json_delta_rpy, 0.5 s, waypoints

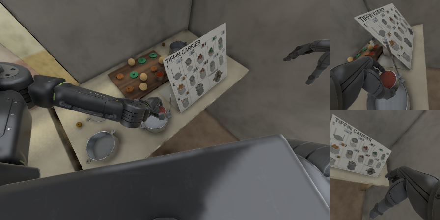R 321 -467 336, 0 0 -100, 100 0 0, 81, tips 13 -11 103, 18 89 104, 3 90 105, -11 90 102, -24 88 86. L 363 -35 118, -8 -30 -95, -96 27 0, 29, tips 13 -10 104, 13 -67 105, 5 -38 54, -8 -35 48, -18 -34 44. Base. Camera 114 -13 612, 45 -8 -89, -17 -98 0

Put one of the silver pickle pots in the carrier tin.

{"right": {"position": {"x": 0.3, "y": 0.1, "z": -0.1}, "rotation": {"roll": -0.1, "pitch": -0.1, "yaw": 0.0}}, "left": {"position": {"x": -6.3, "y": -0.9, "z": -14.0}, "rotation": {"roll": -0.1, "pitch": 0.3, "yaw": -0.2}, "grip": 0.17, "thumb": {"thumb_x": 0.7, "thumb_y": -7.8, "thumb_z": -0.7}, "index": {"index_x": 0.6, "index_y": 7.6, "index_z": -0.8}, "middle": {"middle_x": 0.0, "middle_y": 0.0, "middle_z": -0.1}, "ring": {"ring_x": -0.1, "ring_y": 0.7, "ring_z": 0.6}, "little": {"little_x": 0.2, "little_y": 0.0, "little_z": 0.0}}}
